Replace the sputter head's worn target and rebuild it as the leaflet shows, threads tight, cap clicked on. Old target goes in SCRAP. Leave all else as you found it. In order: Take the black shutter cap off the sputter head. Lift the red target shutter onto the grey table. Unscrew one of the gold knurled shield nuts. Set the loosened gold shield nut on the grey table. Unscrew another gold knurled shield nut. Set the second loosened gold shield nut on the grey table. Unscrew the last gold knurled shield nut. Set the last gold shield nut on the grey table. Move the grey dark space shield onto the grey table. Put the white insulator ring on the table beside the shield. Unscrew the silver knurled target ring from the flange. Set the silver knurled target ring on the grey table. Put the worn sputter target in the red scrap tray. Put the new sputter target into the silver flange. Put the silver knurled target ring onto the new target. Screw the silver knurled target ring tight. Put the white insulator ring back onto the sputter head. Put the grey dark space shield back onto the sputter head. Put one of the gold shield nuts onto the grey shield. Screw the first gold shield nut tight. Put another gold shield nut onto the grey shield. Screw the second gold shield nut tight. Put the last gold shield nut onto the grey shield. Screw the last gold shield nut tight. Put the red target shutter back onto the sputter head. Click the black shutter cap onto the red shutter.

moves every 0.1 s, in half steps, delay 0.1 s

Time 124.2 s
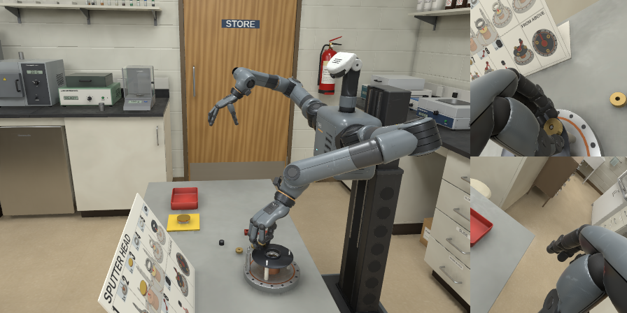C519 R489598653500600501401500489096t517487622i529606623m506607625r482607621e576565718 L523649483500600500586500552019t517472624i525434625m506439625r487460567e624562476

L501502502500444500500t501493498i500505499m500502498r500500499
L499502504500420500500t501489498i499506499m500504498r500500497
L498502501501400498500t501488498i499506499m500506498
L498500501501392498500m500506498r500500497
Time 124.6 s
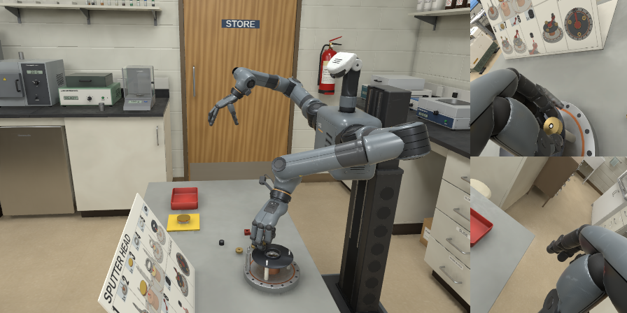C519 R489597653500600501401500489096t517487622i529606623m506607625r482607621e576565718 L523649483500600501552500585016t516470623i525436624m506440625r487460565e616564474

L498502501501392498500t502489497r500500497
L498504501501392498500m500505498r500500497e403530505
L498504501501392498500t504489497r500500497
L498504501501392498500
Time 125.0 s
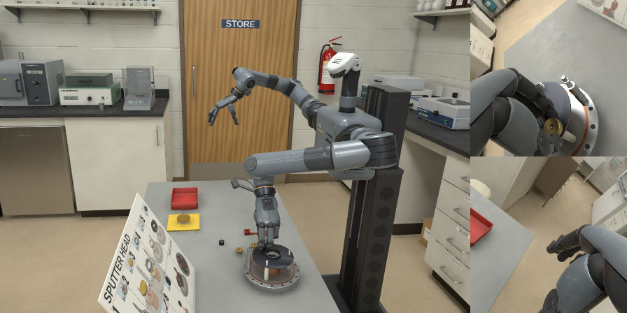C519 R489598653500600501401500489096t517487622i529606623m506607625r482607621e576565718 L523649483500600500474500597016t515470623i525436625m506440624r487460561e596571473

L498504501502392499500r500499497
L498504499502392499500
L497502497502392499500
L499502498501392498500t502489497i500506498r500499498
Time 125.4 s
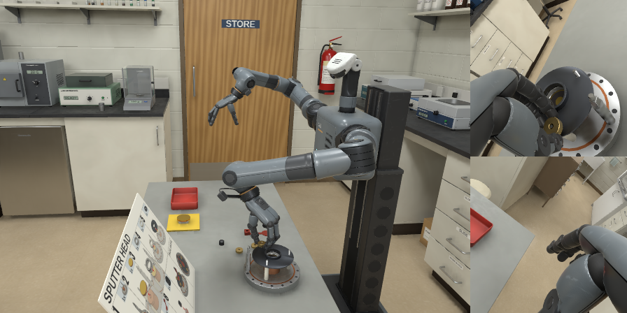C519 R489598653500600501401500489096t517487622i529606623m506607625r482607621e576565718 L523649484500600500413500549016t517470623i525436625m506440625r487459558e583577475

L499502496500392500500
L500500494502392501500
L500500494502390501500
L502500494502390501500
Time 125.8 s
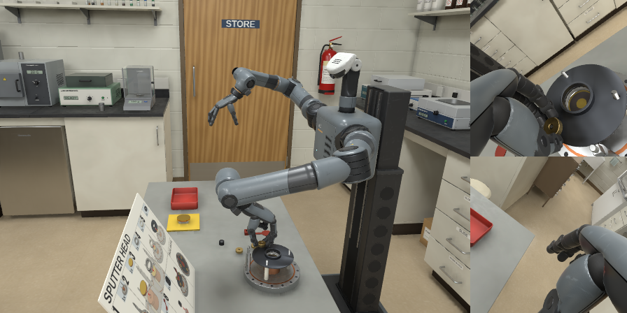C519 R489598654500600501401500489096t517487622i529606623m506607625r482607621e576565718 L523649484500600500404500471016t516470623i525436624m506440625r486458556e581582475

L502498492502392501500e543494485
L502498492502392501500e556482484
L503498495502390501500
L503498495502390501500
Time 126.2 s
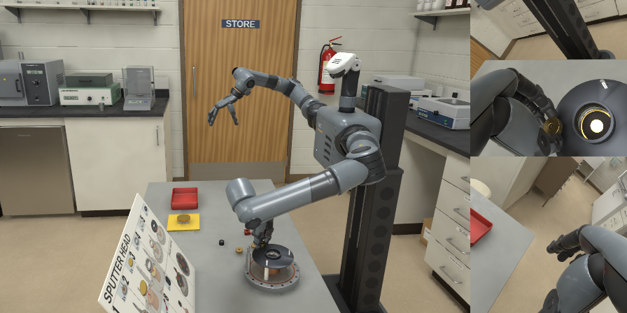C519 R489598654500600501401500489096t517487622i529606623m506607625r482607621e576565718 L523649484500600499455500411015t516470623i525436624m506440625r486458556e590581473

L503498497502392501500
L505498497502392501500
L504498499501392502500
L504498499501392502500
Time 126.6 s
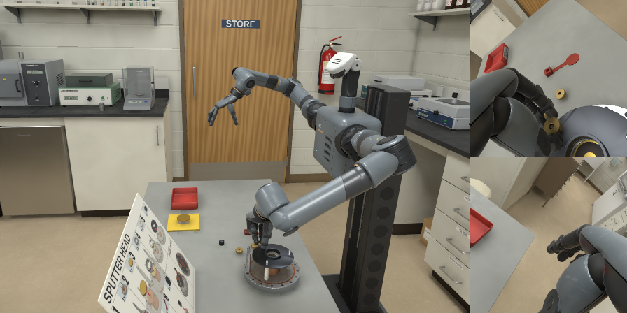C519 R489598653500600501401500489096t517487622i529606623m506607625r482607621e576565718 L523649483501600500533500406015t517470623i525436624m506440625r486458556e607573471

L504500501502392501500
L504500501500398500500
L503500503499406502500
L501498502501434502500
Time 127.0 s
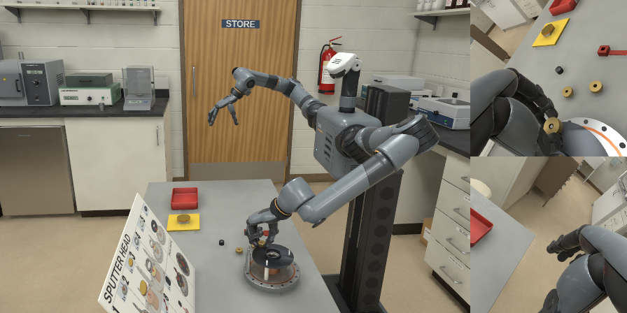C519 R489598653500600501401500489096t517487622i529606623m506607625r482607621e576565718 L524649484501600500590499456015t517470623i525436624m506440625r486458556e621561476

L501494502501470502500
L501490502e508496502
L501488502
L501482504
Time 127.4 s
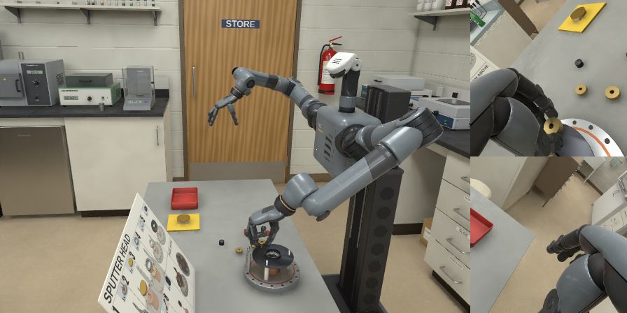C519 R489598653500600501401500489096t517487622i529606623m506607625r482607621e576565718 L524648484500600500597500476015t517470623i525436624m506440625r486458556e624556478

L501478502
L498468506500504500500
L495458509500512500500t502491498m500503499r500499500
L488460522500536500500t501493498i500505499m500502499
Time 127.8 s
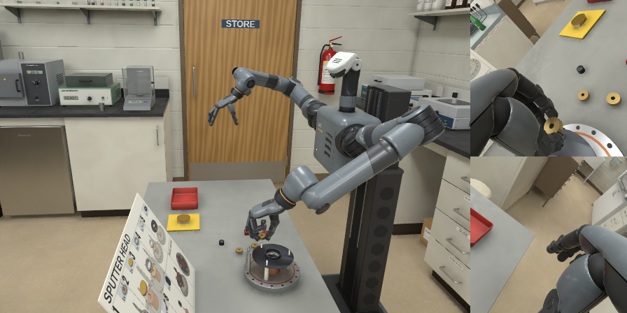C519 R489598653500600501401500489096t517487622i529606623m506607625r482607621e576565718 L524643485500600500596500474015t517470623i525436624m506441625r486458556e625555479

L477472539500570500500
L472490550501590498500t501492498
L470502552501596498500t501491498i499506499m500503499
L472510549500596500500t501490497i499507498m500504498
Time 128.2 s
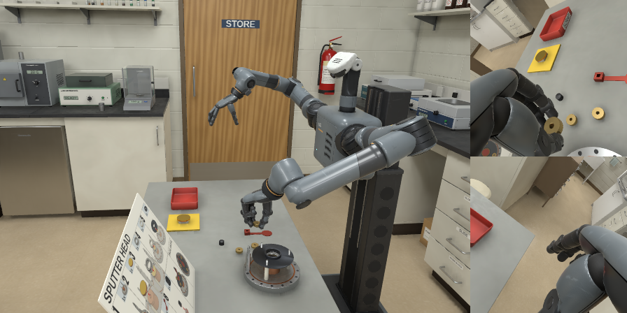C519 R489598653500600501401500489096t517487622i529606623m506607625r482607621e576565718 L519638493500600500570500428016t518470623i525435625m506440625r486457556e619561475

L475516547500596500500t501489497
L478524544500594500500
L479530538500594500500
L480534536498596499500e395552520
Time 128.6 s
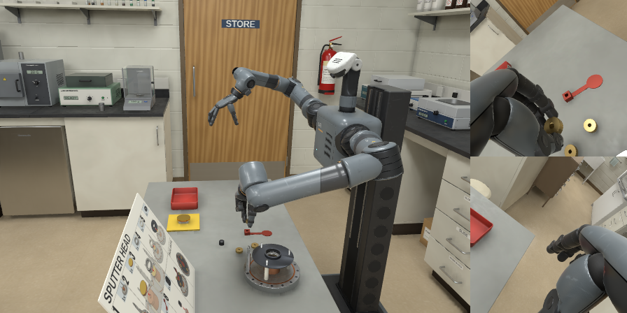C519 R489598653500600501401500489096t517487622i529606623m506607625r482607621e576565718 L514642503500600501505501400015t517470623i525436625m506440624r486457556e599577471

L480538534498596499500
L482538535498594499500
L484542535498594499500
L483546533498596501500
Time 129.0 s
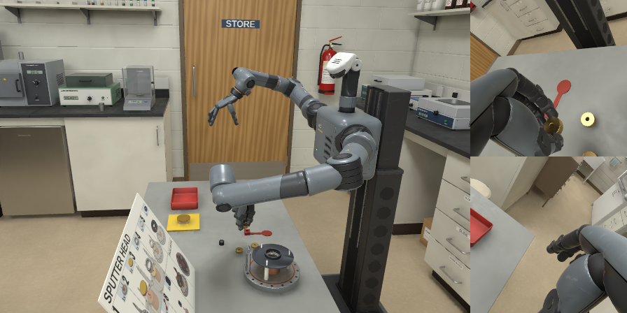C519 R489598653500600501401500489096t517487622i529606623m506607625r482607621e576565718 L510650510500600501438501422015t517470623i525436625m506440624r486457556e578588477

L483552533498596501500
L486558527498582501500
L491560518498562501500
L495552509498538501500
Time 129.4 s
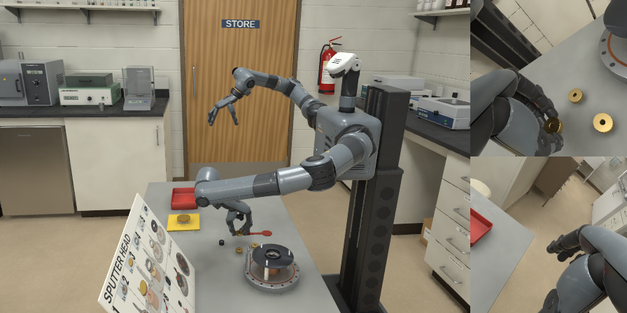C519 R489598654500600501401500489096t517487622i529606623m506607625r482607621e576565718 L506661517500600501403500476015t517470623i525436625m506440624r486457556e562593487

L499538504498516499500
L500522500
L500510500499500502500t500493499i500505499m500501500
Lt500492498m500502500
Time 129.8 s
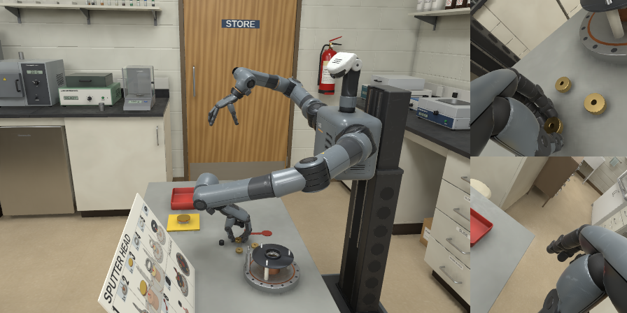C519 R489597653500600501401500489096t517487622i529606623m506607625r482607621e576565718 L506667517501600500401500488015t517470623i525436624m506440624r486457556e558596491

Lt500490497i500506498m500503499
hold
Lt500495499i500503499m500502499
L501508498t501500500i500500501m500499500
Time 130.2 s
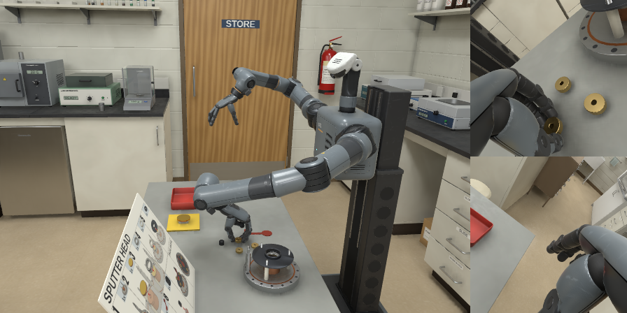C519 R489598653500600501401500489096t517487622i529606623m506607625r482607621e576565718 L506667517500600500401500488016t517470623i525436624m506440625r486457556e558596491

Lt500501500i500499500
Lt500502500i500498500m500498500
Lt500502500i500497500m500497500
Lt500504500i500496500m500496500
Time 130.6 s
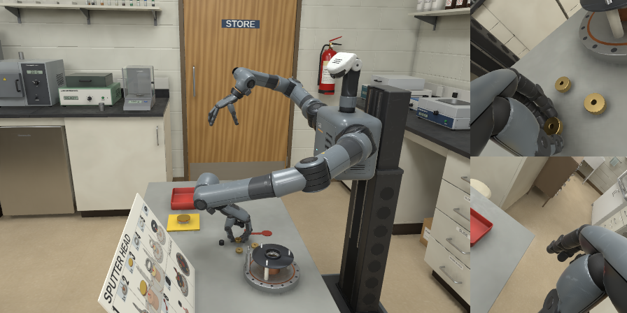C519 R489598654500600501401500489096t517487622i529606623m506607625r482607621e576565718 L506667517500600500401500488018t517471623i525435624m506439625r486457556e559596491

Lt500511501i501489501m500486500r500502504
Lt500512501i501487501m500485500r500501505
Lt500512501i501487501m500486500r500501505
Lt500509500i501490500r500501506
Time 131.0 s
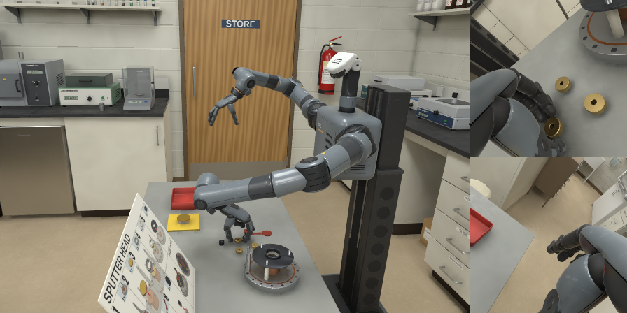C519 R489598654500600501401500489096t517487622i529606623m506607625r482607621e576565718 L506667517500600500401500488036t517479624i526428624m506425624r487458560e559596491

Li501492500m500501500
Lt500501500i500499501r500501504
Lt500497500i500503500m500504500
Lt500496500m500504500
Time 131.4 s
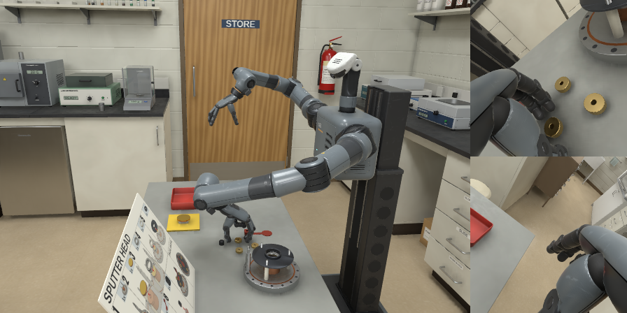C519 R489598654500600501401500489096t517487622i529606623m506607625r482607621e576565718 L506667517500600500401500488045t517484623i526422624m506424624r487460566e559596491

Li500501500m500501500
Lt501492499i500503500m500502499r500500499
Lt501488498i500505500m500503499r500500497
Lt501488498i500506499m500504499
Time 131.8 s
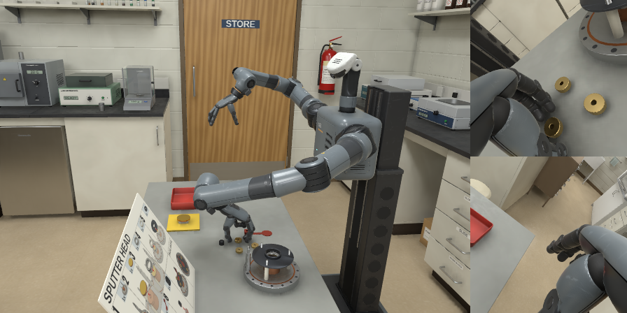C519 R489598653500600501401500489096t517487622i529606623m506607625r482607621e576565718 L506667517500600500401500488038t517479623i526424624m506427624r487460566e559596491

Lt500492499i499506500m500504500r500500497
L498506499t499507501i500502500m500498501r500500503
L498502499t499509502i500501501
L498500499
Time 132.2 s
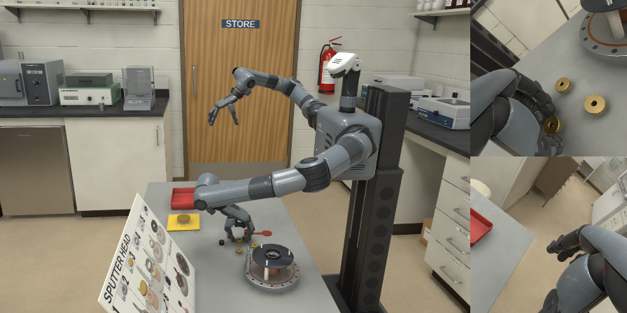C519 R489598653500600501401500489096t517487622i529606623m506607625r482607621e576565718 L506667517501600500401501488030t517474622i526426624m506429624r487460565e559596491

L498490499
L498478499i500502500
L500468500
L502464501i500499500
